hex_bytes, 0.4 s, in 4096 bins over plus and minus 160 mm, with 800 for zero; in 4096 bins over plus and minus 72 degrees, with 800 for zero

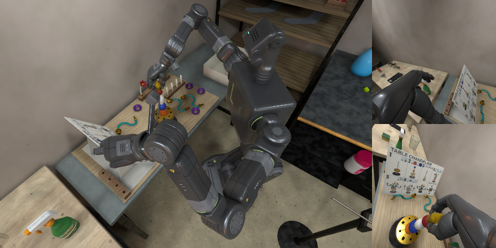R -170 694 747, 0 100 0, -97 0 -23, 19, tips 15 30 124, 24 65 125, 6 64 125, -10 41 57, -21 41 51. L -200 490 286, -22 88 42, 97 16 17, 96, tips 15 12 123, 23 -106 124, 6 -106 125, -10 -40 66, -22 -39 60. Base. Camera 1876, -4 80 59, 100 4 0

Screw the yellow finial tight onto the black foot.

8068097FF7FA809D3CF417FD7F480380080080080181080180180D7F98008008007F17FD7FE800800800000800800800800800800800800800800800800800800800800800800
